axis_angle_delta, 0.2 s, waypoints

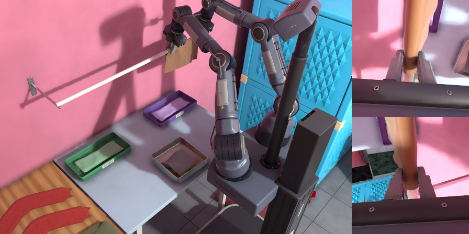R 639 -210 484, 34 0 -94, 94 3 34, 22. L 634 -15 482, 34 1 -94, -94 -3 -34, 21. Base. Camera -489 1031 1351, 55 -53 -65, -69 -73 2

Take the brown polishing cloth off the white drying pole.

right position: 0.0 0.0 0.1; rotation: 0.05 -0.99 -0.14 0.3; gripper: 2.0
left position: 0.0 0.0 0.1; rotation: -0.45 0.62 -0.65 0.1; gripper: 1.8
base: 0.0 0.0 0.0
